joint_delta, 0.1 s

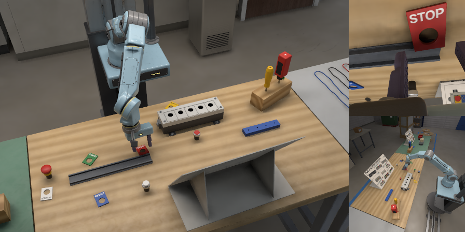R joints -4 52 -25 79 20 50 129, 707 -104 43, 23 1 -97, -8 100 -1, 54. Torso joints 508. Base. Camera 1671 -256 1170, -67 22 -70, 33 95 -2

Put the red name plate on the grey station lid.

R503503506507503496492500 B500500500
